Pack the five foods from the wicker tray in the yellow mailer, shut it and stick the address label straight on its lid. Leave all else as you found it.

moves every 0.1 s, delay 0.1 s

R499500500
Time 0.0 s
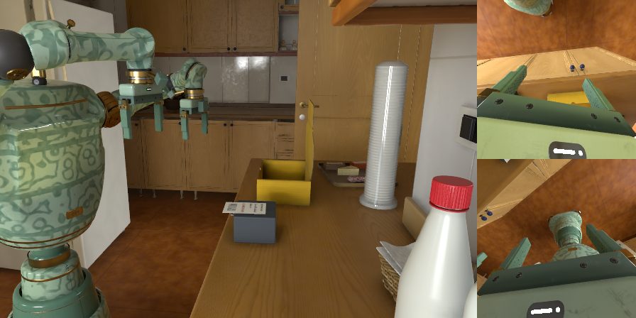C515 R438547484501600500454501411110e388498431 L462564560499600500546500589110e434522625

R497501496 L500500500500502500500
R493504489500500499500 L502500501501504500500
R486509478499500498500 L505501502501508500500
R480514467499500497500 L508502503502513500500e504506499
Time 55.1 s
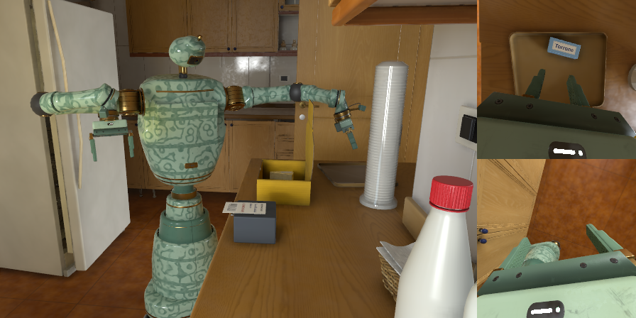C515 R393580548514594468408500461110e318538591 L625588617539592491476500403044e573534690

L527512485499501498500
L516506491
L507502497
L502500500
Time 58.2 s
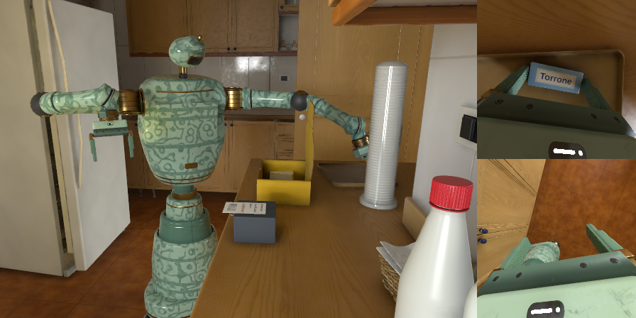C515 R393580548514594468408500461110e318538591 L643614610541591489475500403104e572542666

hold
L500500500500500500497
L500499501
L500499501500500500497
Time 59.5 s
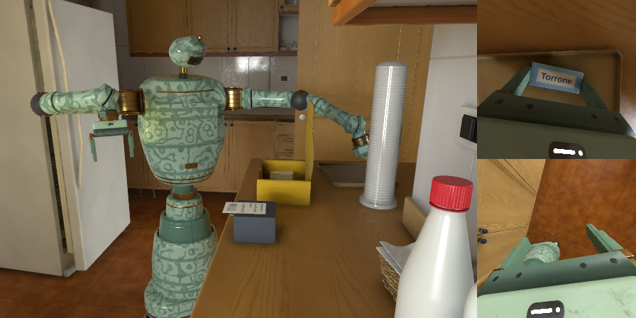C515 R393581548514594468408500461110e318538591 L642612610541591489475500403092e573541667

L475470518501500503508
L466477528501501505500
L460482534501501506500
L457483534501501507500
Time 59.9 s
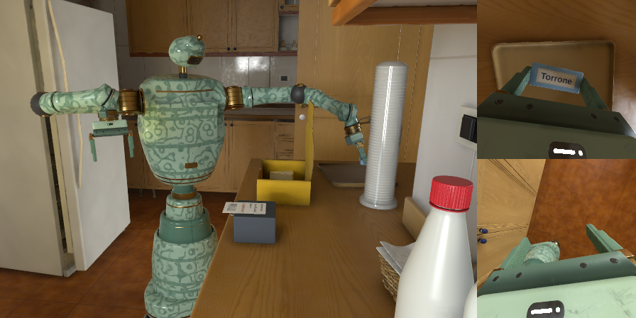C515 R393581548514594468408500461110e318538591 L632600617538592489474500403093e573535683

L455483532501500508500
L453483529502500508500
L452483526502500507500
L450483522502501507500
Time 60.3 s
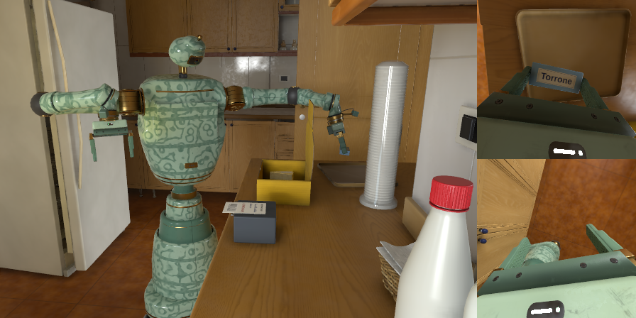C515 R393581548514594468408500461110e318538591 L613593630529595490474498404092e570540702

L448483517501500507500
L446483511501500506500e494509511
L445484503502500506500e499503504
L446485496502500505500e502497495
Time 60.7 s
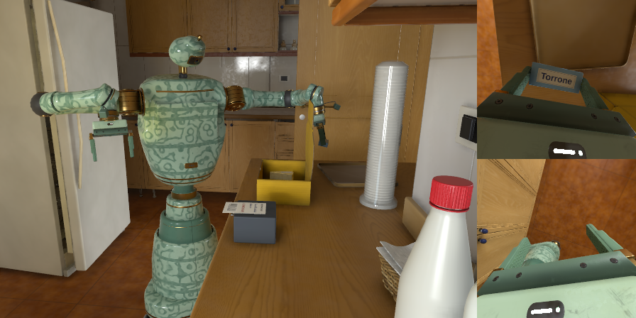C515 R393580548514594468408500461110e318538591 L591586637521597491474496404092e567545712

L447487488501500505500
L448488481
L451491473501499502500
L455493467
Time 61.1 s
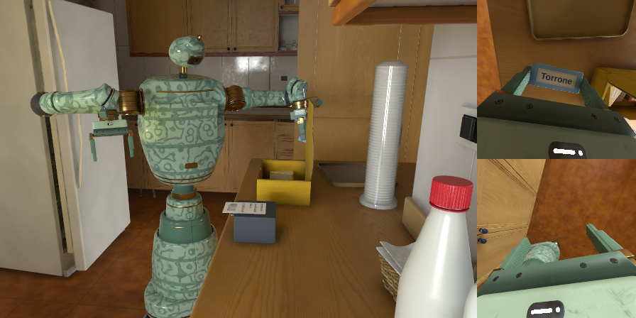C515 R393580548514594468408500461110e318538591 L569580632516598492474496403092e569541707

L459495461500499501500
L462497457500499500500
L466500454500498498500
L470502451499498497500e494475438
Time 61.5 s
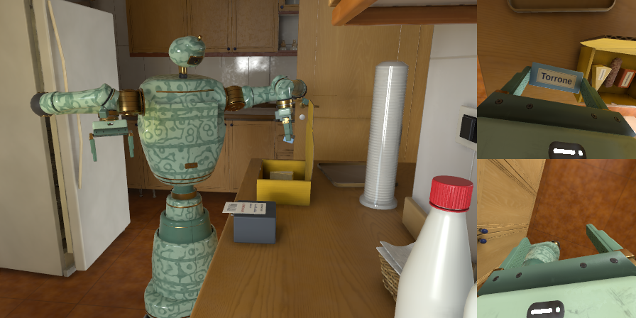C515 R393580548514594468408500461110e318538591 L552578617516599494476498403092e573529686

L474504449499498497500e488478438
L478505449499498496500
L481507448499498495500
L485508447499498494500
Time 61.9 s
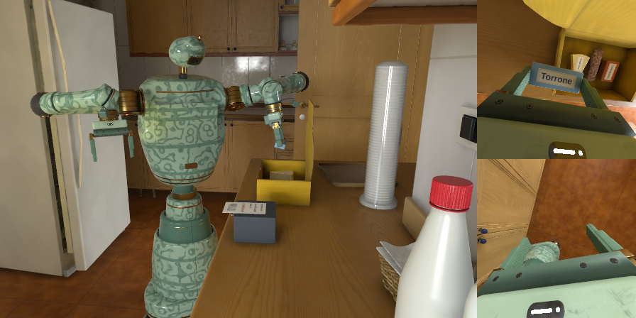C515 R393581548514594468408500461110e318538591 L541580596522598495479499402092e568520660

L487510446498498493500
L490511446498498493500
L493512447498498492500
L496513450498498492500
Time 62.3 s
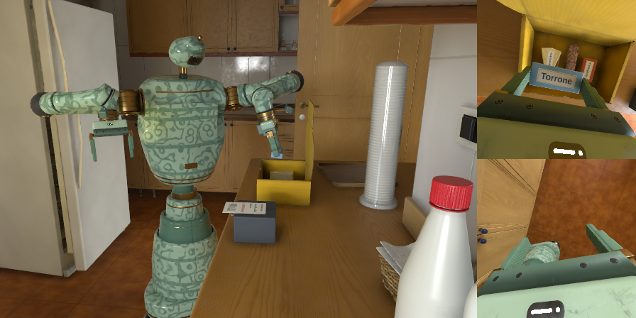C515 R393580548514594468408500461110e318538591 L537584573531595495482500402092e558520637

L498512458499498493500
L499509470499499495500
L499505483499500497500
L499502493499500498500
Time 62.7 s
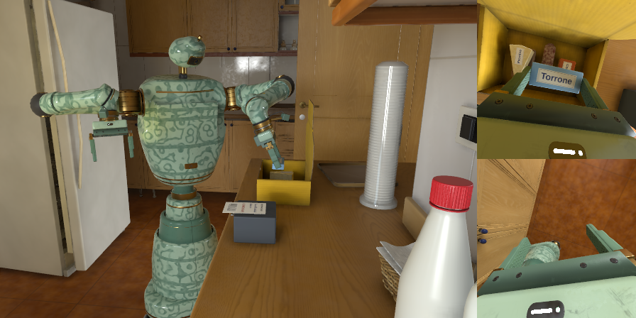C515 R393581548514594468408500461110e318538591 L536589556541591495485501401092e546524622

hold
hold
hold
L501506500
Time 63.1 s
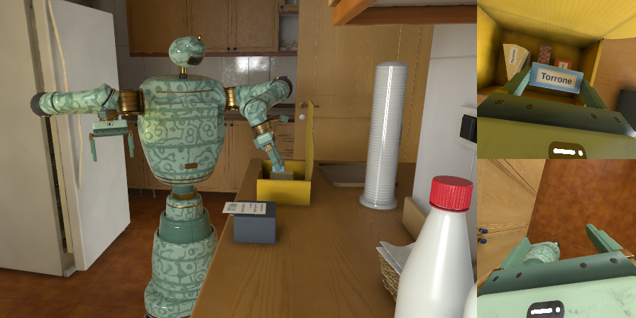C515 R393581548514594468408500461110e318538591 L536590554542590494485500401092e544525621

L502513500
L504523500
L505529500
L505530500
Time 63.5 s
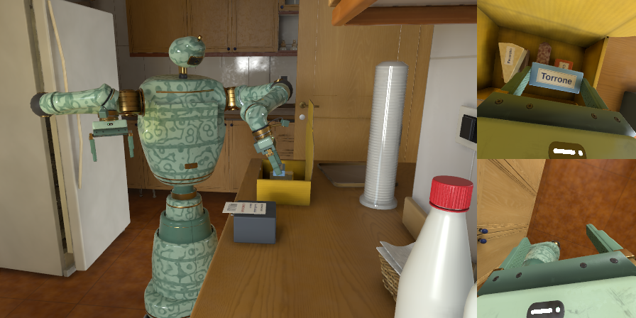C515 R393581548514594468408500461110e318538591 L537595554542591494485501401092e545528620

L503525500
L501519500
L499513500
L499507500
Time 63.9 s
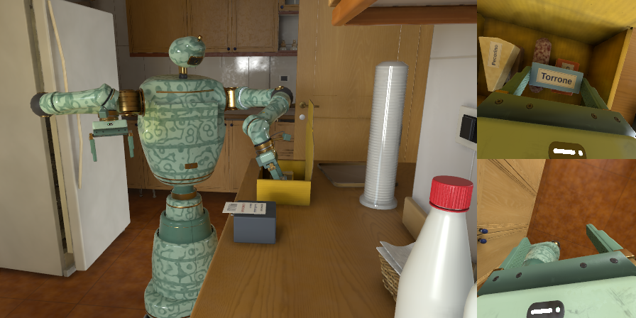C515 R393581548514594468408500461110e318538591 L538607553542591494485501401092e545535619

hold
hold
hold
L500500501500500500510
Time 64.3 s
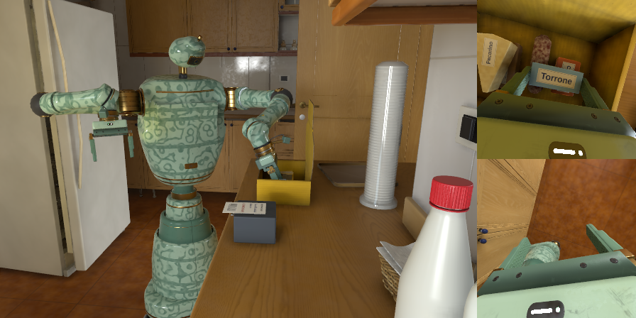C515 R393581548514594468408500461110e318538591 L538608553542590494485500401092e545537619

hold
hold
hold
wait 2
R500497501 L500497500
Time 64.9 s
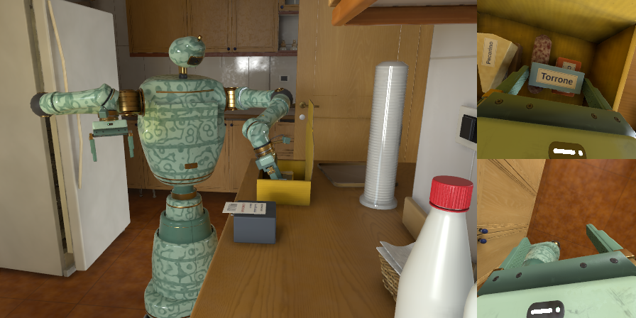C515 R393581548514594468408500461110e318538591 L538608554542590494485500401102e545537619

R500491501e500492501 L500490500e500497503
R500482501e500486502 L500481501e499493505
R499475501499500500500e500482501 L501474502e499489506
R499476502e501484501 L500476502e498490505
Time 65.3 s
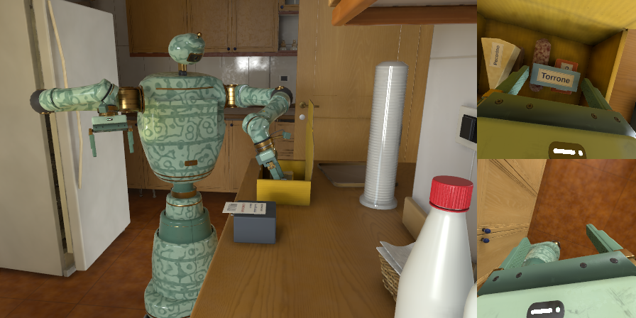C515 R393575548514594468408500461110e318535591 L538603553542591494485500401102e545535620

R500478500e501484500 L500478500e497489504
R500481500e501484500 L500481500e496489504
R500480500e501482501 L500481500e496488504
R500480501e501482500 L500480501e496488503
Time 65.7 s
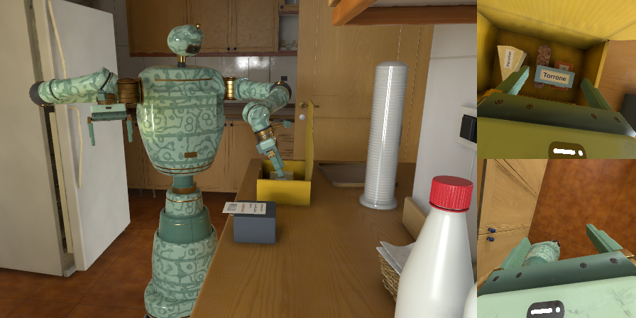C515 R393566548514594468408500461110e318528591 L538593554542590494485500401102e544530622

R500480500e501484500 L500481501e496489503
R500483500e501485500 L500485500e496492503
R500489499e501487500 L500490500e495496503
R500496500501500500500 Le497502501
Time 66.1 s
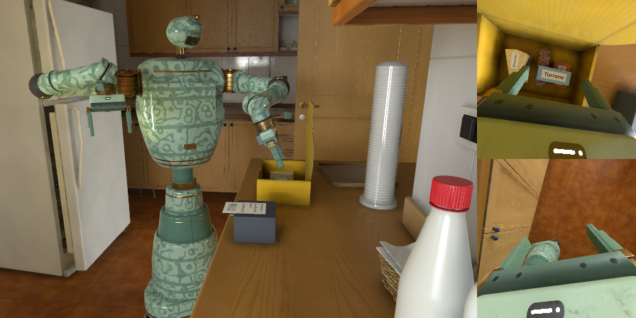C515 R393558548514594468408500461110e319521591 L538586553542590494485500401102e542525623

L500500500500500500500
L500501500
hold
hold
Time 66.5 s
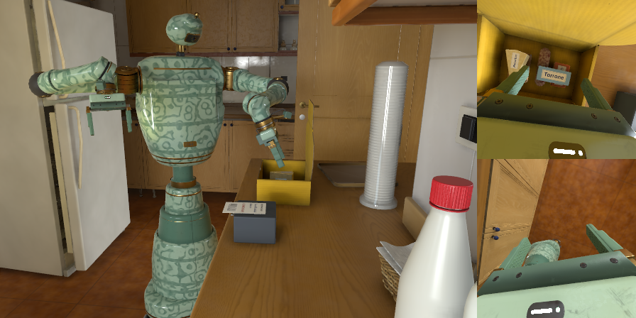C515 R393558548514594469408500461110e319520591 L538586553542591494485500401102e541526624

R500499501499500500460 L497495499502498500460
R500499500499500500460 L493490496504495500460
R500500500500500500460 L487483493506491500460
R499500500500500500462 L483477492508488501469
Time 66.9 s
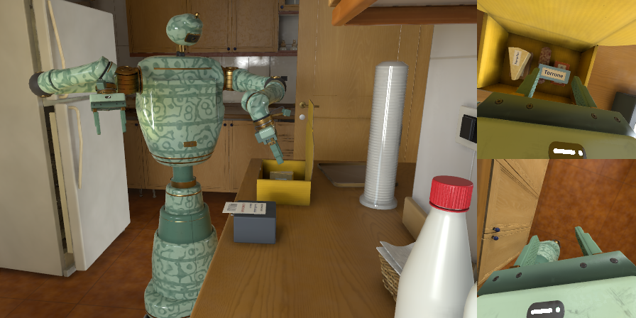C515 R393558548514594468408500461070e319520591 L536583552542591500490504401062e538525621

L480472493509485502500
L479471496509484503500
L482472499507485503500
L485474502505486504500
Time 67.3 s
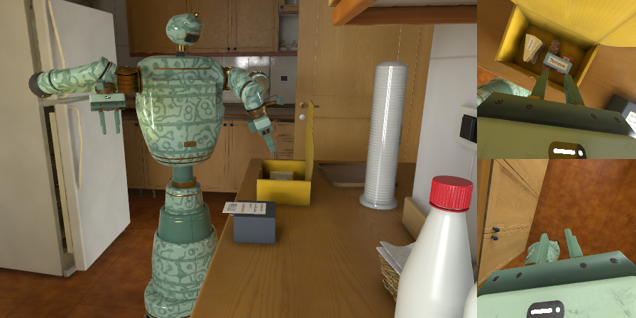C515 R393558548514594468408500461032e319520591 L528572549537591520511517402032e519519611

L487475506503486505500
L487474510500484507500e494487498
L488474512498484508500e532486508
L493477514495486509500
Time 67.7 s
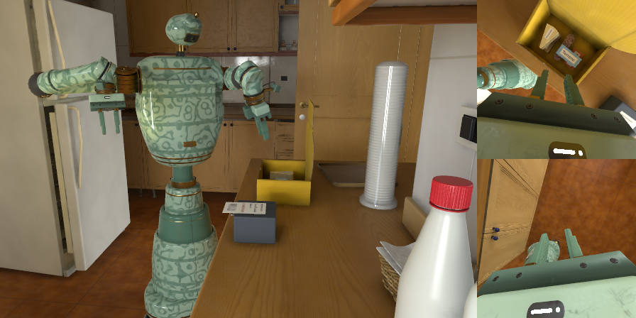C515 R392558548514594468408500461032e319520591 L521561552523593529531521407032e505514608

L495480518494488510500
L496483520492489512500
L496487521490490514500
L498491520489492515500
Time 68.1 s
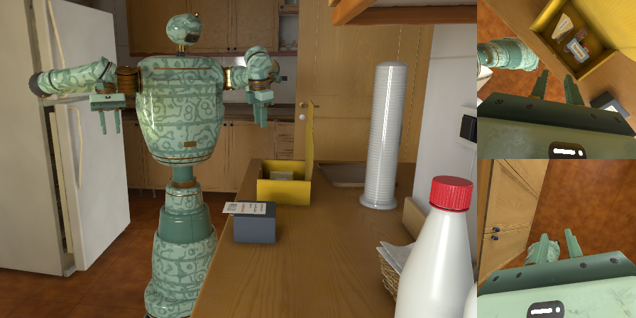C515 R393558548514594468408500461032e319520591 L519553559504598521543517411032e528509615

L500494519488495515500
L501497517488497515500
L502499516487499514500
L502502514487500514500e528529530
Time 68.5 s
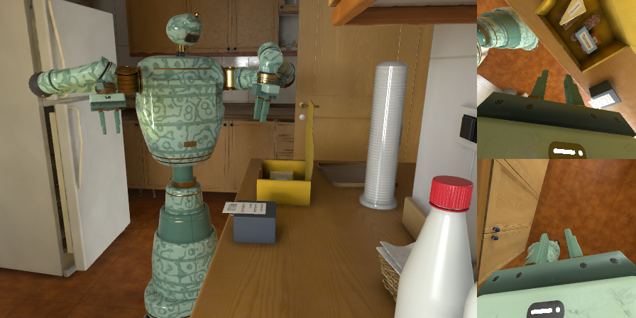C515 R393558548514594468408500461032e319520591 L518551566483598503546511412032e548514629

L502504512487502514500e522534529
L502506509488503514500
L502505507490503512500
L501504505492503509500
